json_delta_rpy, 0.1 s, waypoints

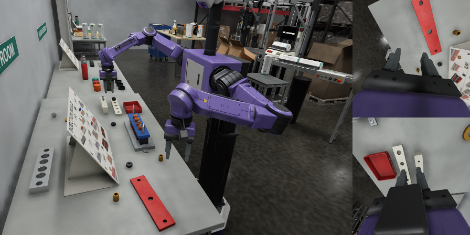R 533 -289 151, 0 1 -100, 100 0 0, 28. L 401 470 179, 1 0 -100, 88 -48 0, 54. Base. Camera 677 1049 635, -37 -82 -44, -92 37 8

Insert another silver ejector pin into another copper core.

{"right": {"position": {"x": 16.6, "y": -52.0, "z": -7.5}, "rotation": {"roll": 0.0, "pitch": -0.2, "yaw": 0.1}}, "left": {"position": {"x": 0.9, "y": 0.5, "z": -0.9}, "rotation": {"roll": 0.0, "pitch": 0.2, "yaw": -0.8}}, "base": {"forward": -0.8, "left": 0.0, "turn_left": -0.1}}
